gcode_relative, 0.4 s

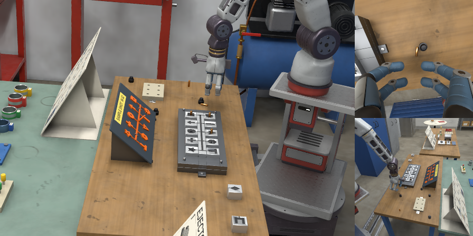R 554 -301 62, 0 3 -100, -97 -24 0, 30, tips 19 -25 131, 18 21 130, -18 21 131, -18 -21 131. Base. Camera 2455 261 967, -83 -30 -46, -38 92 8

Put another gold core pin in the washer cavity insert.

G91 G1 X-2.7 Y-4.7 Z-15.8 A-1.3 B-0.4 C-8.8 S20.3
M100 (thumb) 0.0 3.9 -0.1
M100 (index) 0.0 -0.9 -0.2
M100 (middle) 0.0 -1.9 -0.2
M100 (ring) 0.0 1.3 -0.1
